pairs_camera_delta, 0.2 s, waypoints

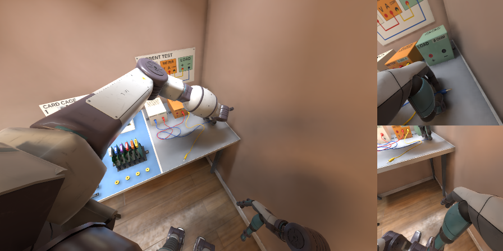R 255 446 599, -54 68 50, 25 -44 86, 119, tips 21 -14 152, 30 130 154, 6 130 154. L 162 -24 980, 12 57 81, 62 59 -51, 0, tips 24 -43 132, 28 -69 134, 9 -54 86. Base. Head 19 49. Camera 724, 0 -65 -76

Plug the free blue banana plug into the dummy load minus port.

R: position x=+0 y=+0 z=+0 thumb thumb_x=+0 thumb_y=+0 thumb_z=+0 index index_x=+0 index_y=+0 index_z=+0 middle middle_x=+0 middle_y=+0 middle_z=+0 | L: position x=+0 y=+1 z=+1 rotation rx=-0.1 ry=+0.0 rz=+0.0 thumb thumb_x=+1 thumb_y=-5 thumb_z=-1 index index_x=+1 index_y=+4 index_z=-2 middle middle_x=+0 middle_y=+0 middle_z=-4
